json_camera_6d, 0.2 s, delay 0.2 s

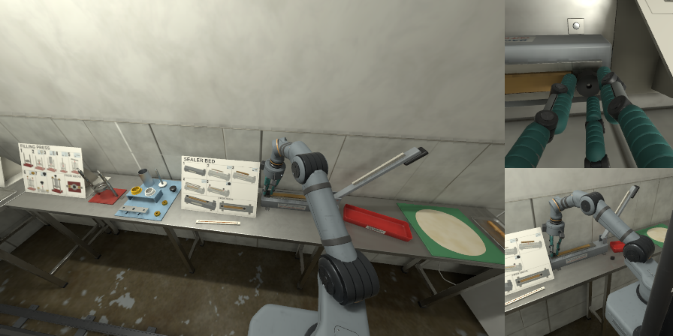R 85 126 931, -13 73 67, -81 31 -50, 29. Camera 776, 0 -78 -63
{"arm": {"position": [0.085, 0.126, 0.931], "rotation": [0.574, 0.606, -0.551, -0.809, 0.313, -0.497], "gripper": 0.029}}

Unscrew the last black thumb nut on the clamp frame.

{"arm": {"position": [0.085, 0.126, 0.932], "rotation": [0.995, 0.098, 0.035, -0.038, 0.662, -0.749], "gripper": 0.022}}
